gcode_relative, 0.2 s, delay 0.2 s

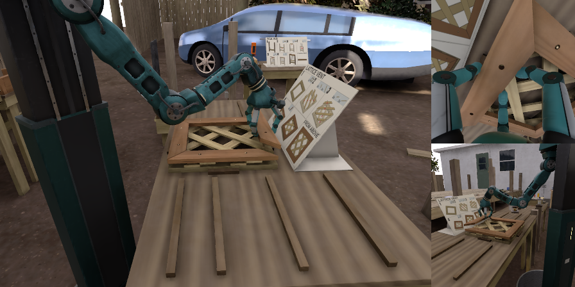R 331 433 936, 0 0 -100, -78 -63 0, 61, tips 0 -50 152, 29 17 148, -28 16 145. Base. Camera 723 -365 1321, -53 72 -45, 81 59 -1

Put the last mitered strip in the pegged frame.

G91 G1 X-0.7 Y-0.4 Z-5.6 A0.5 B-0.4 C0.0 S45.2
